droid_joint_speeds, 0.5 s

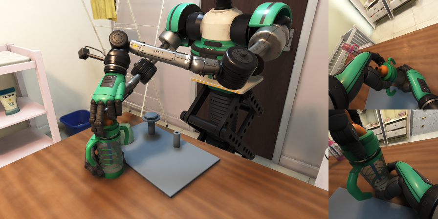R joints 53 11 -48 59 -116 31 -144, 658 64 23, 0 79 -62, 100 0 0, 59, tips 16 10 125, 24 84 126, 6 84 125, -10 42 57, -22 42 51. L joints 81 10 -62 66 28 -98 77, 658 68 161, 0 -1 -100, -81 -58 1, 60, tips 16 -10 124, 24 -85 125, 6 -85 125, -10 -43 56, -22 -42 51. Torso joints 239. Base. Camera 920 577 461, -62 -66 -42, -73 69 -1

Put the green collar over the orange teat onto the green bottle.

[0.00, 0.00, 0.00, -0.01, 0.01, 0.00, -0.02, 0.54, 0.000, 0.000, 0.000, 0.000, 0.000, 0.000, 0.000, 0.000, 0.000, 0.000, 0.000, 0.000, 0.000, 0.000, 0.000, -0.13, 0.41, 0.20, 0.14, 1.01, 0.88, -2.14, 0.53, -0.002, 0.008, 0.003, 0.000, -0.005, 0.000, 0.000, -0.003, 0.000, 0.000, 0.000, 0.000, 0.000, 0.000, 0.000, 0.002, 0.000, 0.000, 0.000]
